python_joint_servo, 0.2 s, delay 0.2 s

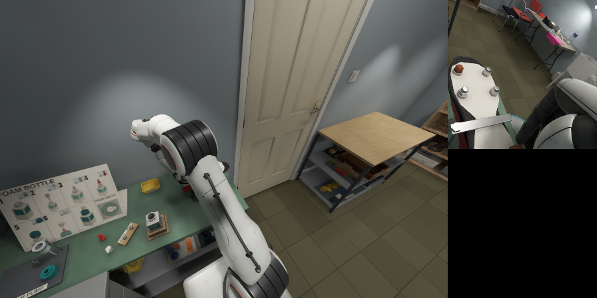R joints -15 34 82 -61 126 113, 558 44 219, -5 -5 -100, -78 -63 6, 8, tips 21 45 177, 22 88 178, 9 61 105, -14 58 93, -31 56 85. Torso joints 559. Base. Camera 17 117 835, 67 -36 -65, -47 -88 0
arm.servo_j([-0.254, 0.601, 1.428, -1.063, 2.204, 1.980])
arm.gripper.move(0.008)
arm.move_thumb(0.021, 0.045, 0.177)
arm.move_index(0.022, 0.088, 0.178)
arm.move_middle(0.009, 0.061, 0.105)
arm.move_ring(-0.014, 0.058, 0.093)
arm.move_little(-0.031, 0.056, 0.085)
torso.move(0.559)
base.move(0.000, 0.000, 0.000)

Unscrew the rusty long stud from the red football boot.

arm.servo_j([-0.208, 0.649, 1.363, -1.015, 2.291, 2.051])
arm.gripper.move(0.000)
arm.move_thumb(0.021, 0.052, 0.177)
arm.move_index(0.022, 0.082, 0.179)
arm.move_middle(0.009, 0.062, 0.106)
arm.move_little(-0.030, 0.056, 0.085)
